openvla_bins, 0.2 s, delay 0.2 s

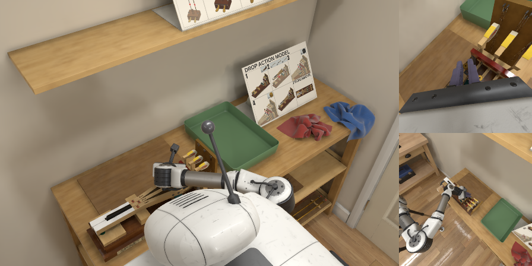R -100 126 1443, 5 -5 100, 100 5 -4, 12. Base. Camera 2093, 1 -73 -68

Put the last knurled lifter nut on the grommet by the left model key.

128 129 129 128 128 128 17 128 128 128
